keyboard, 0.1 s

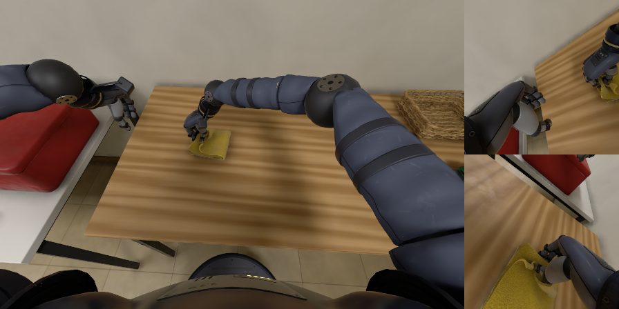R -121 548 457, 14 99 -3, -96 14 23, 2, tips 17 41 122, 23 59 126, 2 57 125, -13 52 122, -28 52 109. L -301 389 396, 0 100 0, 9 0 -100, 36, tips 15 -22 125, 21 -72 126, 4 -72 126, -13 -73 122, -28 -75 109. Base. Head 0 55. Camera 582, 0 82 57, 100 0 0

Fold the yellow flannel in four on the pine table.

R> a1 w1 x2
